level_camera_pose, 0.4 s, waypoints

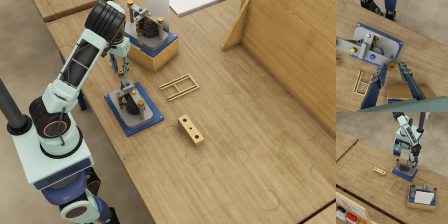R -207 1127 1032, 0 100 -1, -92 0 38, 37. Base. Camera 1301, 0 81 58, 100 0 0
R448782508500600499408500538037 B500500500

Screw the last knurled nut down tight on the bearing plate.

R448782508500600500402500519037 B500500501
